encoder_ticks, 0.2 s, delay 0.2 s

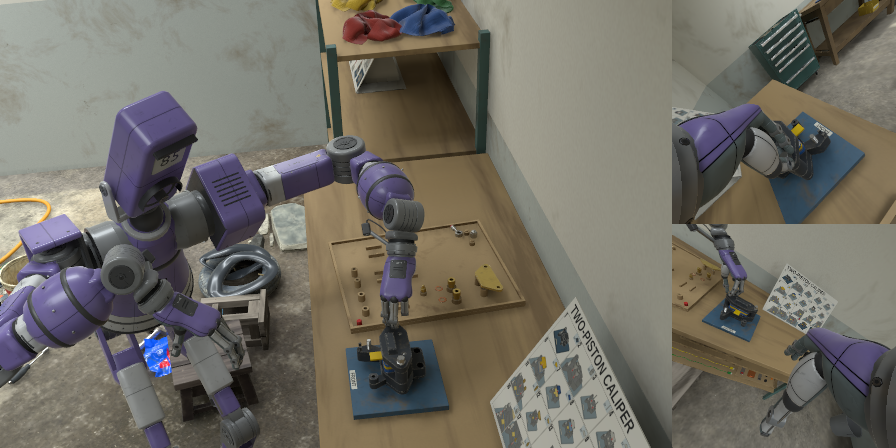R joints 130 42 -65 111 -88 81 -156, 481 -55 1090, 0 1 -100, 67 74 1, 96, tips 15 -12 123, 21 106 124, 4 106 125, -13 107 122. L joints -9 95 42 103 115 -56 -35, 480 356 942, 3 -4 -100, -71 70 -5, 5, tips 16 -36 124, 23 -54 125, 6 -57 125, -10 -43 56. Torso joints 344. Base. Camera 1479 -371 2014, -71 43 -55, 56 83 -7
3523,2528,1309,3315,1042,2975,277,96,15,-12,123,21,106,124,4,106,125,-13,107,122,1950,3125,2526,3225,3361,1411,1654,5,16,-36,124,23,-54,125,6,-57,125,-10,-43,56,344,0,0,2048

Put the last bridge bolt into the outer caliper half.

3523,2526,1309,3313,1042,2975,276,96,15,-12,123,21,106,124,4,106,125,-13,107,122,1761,3329,2590,2939,3704,1147,1017,0,13,-51,119,23,-51,124,6,-47,120,-10,-43,56,344,0,0,2048
